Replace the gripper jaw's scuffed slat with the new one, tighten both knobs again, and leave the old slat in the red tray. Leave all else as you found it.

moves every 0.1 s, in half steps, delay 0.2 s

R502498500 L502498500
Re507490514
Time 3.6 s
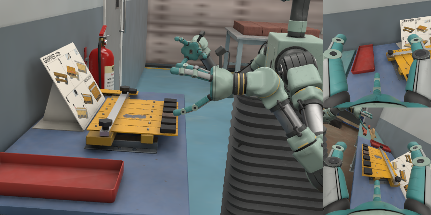C517 R529567654470507405405505530142t500418647i571541647m429541647e593615718 L514562504401507513509459591142t500582647i571459647m429459647e616609476

Re519472537
Re532454555
Re536442564 L504496501
Re534436562
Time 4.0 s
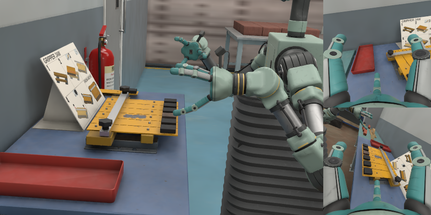C517 R529567653470507405405505530142t500418647i571541647m429541647e594613720 L514562504401507513509459591142t500582647i571459647m429459647e616609476

Re533434560
Re526438550
hold
hold
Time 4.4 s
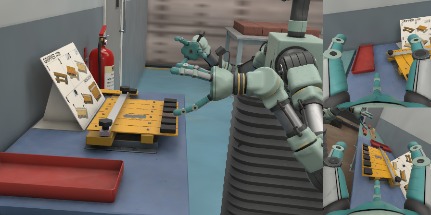C517 R529567653470507405405505530142t500418647i571541647m429541647e600604731 L514562504401507513509459591142t500582647i571459647m429459647e616609476

hold
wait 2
B506501502
B518503507
B532506514
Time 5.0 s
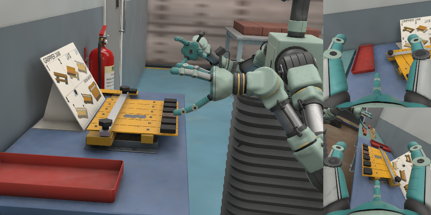C517 R529567654470507405405505530142t500418647i571541647m429541647e602598735 L514562504401507513509459591142t500582647i571459647m429459647e616609476

B544509519
B551511521
B553511521
B549510520
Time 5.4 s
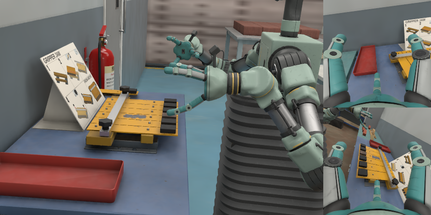C517 R517567650473507404404505527142t500418647i571541647m429541647e586599733 L507561500401507510506459591142t500582647i571459647m429459647e609609475

R510494501 B540508517
B526505511
hold
hold
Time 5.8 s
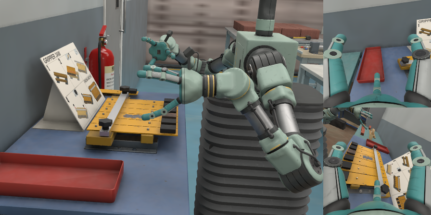C517 R493567641479507403403505522142t500418647i571541647m429541647e559598729 L491562491400508504501459591142t500582647i571459647m429459647e596609473

hold
hold
hold
hold
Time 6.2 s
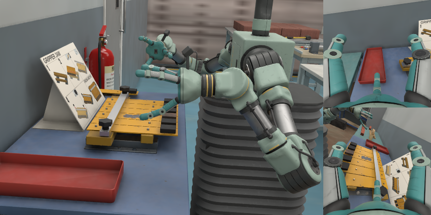C517 R492566641479507402402504521142t500418647i571541647m429541647e556598729 L492561490400507504501459591142t500582647i571459647m429459647e595609472

hold
hold
hold
hold
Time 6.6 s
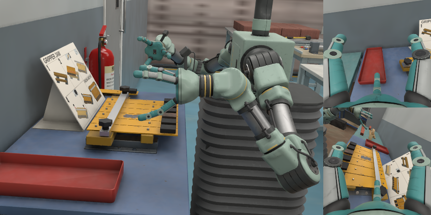C517 R491567641479507402402505521142t500418647i571541647m429541647e556598728 L490562490400507504500459591142t500582647i571459647m429459647e594609472

hold
hold
hold
E497501
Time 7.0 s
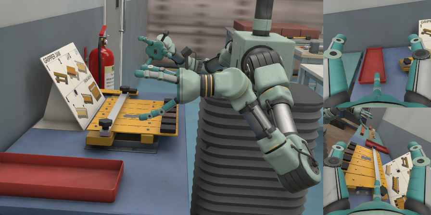C517 R491567641479507402402505521142t500418647i571541647m429541647e556598728 L491562490400507504500459591142t500582647i571459647m429459647e594609472

E481504
E458508
E441511
E443510
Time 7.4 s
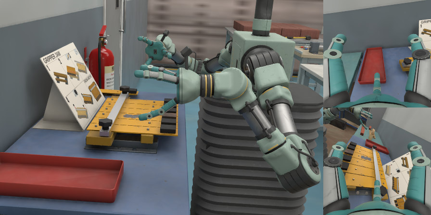C517 R491567641479507402402505521142t500418647i571541647m429541647e556598728 L491562490400507504500459591142t500582647i571459647m429459647e594609472

hold
hold
hold
hold
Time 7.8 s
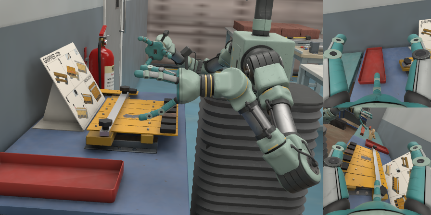C517 R491567641479507402402505521142t500418647i571541647m429541647e556598728 L490562490400507504500459591142t500582647i571459647m429459647e594609472

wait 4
L498500504498502500500
L492502510496506498500e486500497
L481506517492510496500e474498497
L471508527490514494500e460498494
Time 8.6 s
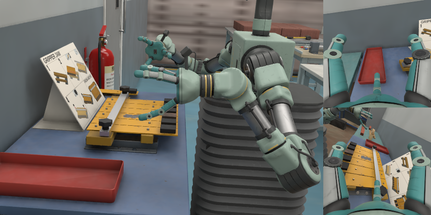C517 R491567641479507402402505521142t500418647i571541647m429541647e556598728 L490562491400507504501460592142t500582647i571459647m429459647e594609472

L462512538484520491500e450494494
L454516548480526489500e440490491
L450516556474532489500e432486491
L447518564470536489500e424480491
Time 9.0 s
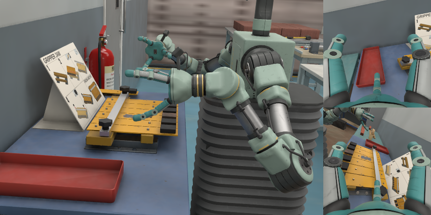C517 R491567641479507402402505521142t500418647i571541647m429541647e556598728 L485564495401512512507465593142t500582647i571459647m429459647e589608472

L447518570466540489500e420474491
L447518574462544490500e418466489
L451516574456546492500e416460490
L455516572454548492500e418452489
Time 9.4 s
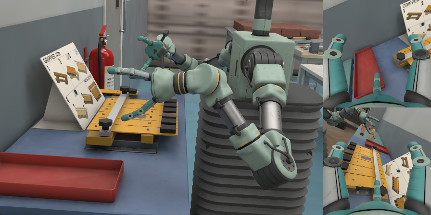C517 R491567641479507402402505521142t500418647i571541647m429541647e556598728 L476568506407522529525480595142t500582647i571459647m429459647e578606470

L461514568452550494500e422446489
L467514561452550496500e428440489
L474514551452550498500
L480512539452548498500
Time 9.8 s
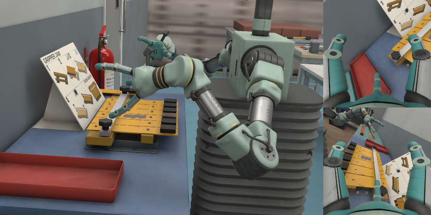C517 R491567641479507402402505521142t500418647i571541647m429541647e556598728 L468572520420537547552505585142t500582647i571459647m429459647e562596468

L487510527454546498500e450432490
L491508518458542500500e460432490
L496506508462540500500e470436491
L498504500466536501500e474442493
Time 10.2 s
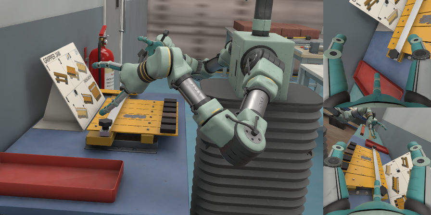C517 R491567641479507402402505521142t500418647i571541647m429541647e556598728 L465574525433550554571523567142t500582647i571459647m429459647e555588466

L500502494470532501500e480446493
L500500490476528501500e486456493
L503500488480522501500e490464496
L503498486484518501500e492472498
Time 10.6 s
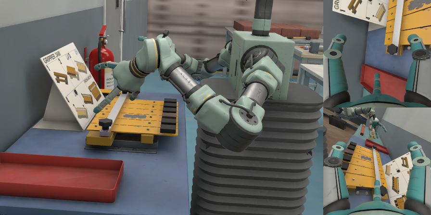C517 R491567641479507402402505521142t500418647i571541647m429541647e556598728 L464576525444561556582534546142t500582647i571459647m429459647e551578465

L505498488488514501500e492478500
L504498492492510502500e498486498
L504498496
hold
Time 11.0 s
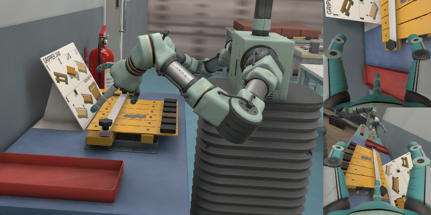C517 R491567641479507402402505521142t500418647i571541647m429541647e556598728 L465576523449566556586538533142t500582647i571459647m429459647e550572464

L502496500
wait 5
L504494502
hold
hold
